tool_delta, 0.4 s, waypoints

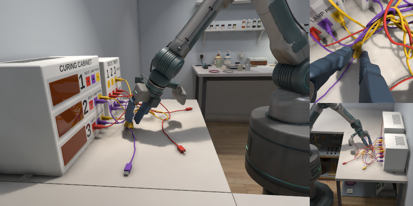R -77 271 676, -47 84 25, 78 27 57, 23. Base. Camera 314, -1 30 96, 100 3 0

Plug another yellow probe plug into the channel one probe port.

R500500518501500500500 B500500500
